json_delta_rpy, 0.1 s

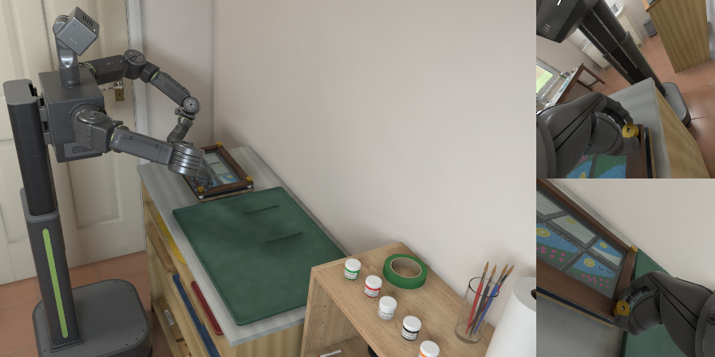R 443 -151 893, 0 0 -100, 98 -20 0, 19, tips 12 24 104, 20 56 105, 5 55 105, -9 36 47, -18 35 42. L 442 159 894, -1 0 -100, 87 49 0, 20, tips 13 -22 104, 20 -55 105, 5 -54 105, -9 -36 47, -18 -35 43. Base. Camera -143 -1773 2000, 40 75 -52, 90 -44 6

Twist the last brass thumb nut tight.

{"right": {"position": {"x": -0.1, "y": 1.1, "z": 0.1}, "rotation": {"roll": 0.0, "pitch": 0.0, "yaw": 11.0}, "grip": 0.26, "thumb": {"thumb_x": -0.1, "thumb_y": -1.1, "thumb_z": 0.2}, "index": {"index_x": 0.7, "index_y": 1.3, "index_z": 0.1}, "middle": {"middle_x": -0.1, "middle_y": 1.5, "middle_z": 0.1}}, "left": {"position": {"x": 1.1, "y": -0.1, "z": -0.2}, "rotation": {"roll": 0.0, "pitch": -0.4, "yaw": 10.2}, "grip": 0.28, "thumb": {"thumb_x": -0.2, "thumb_y": 2.1, "thumb_z": 0.2}, "index": {"index_x": 0.3, "index_y": -1.6, "index_z": 0.1}}}
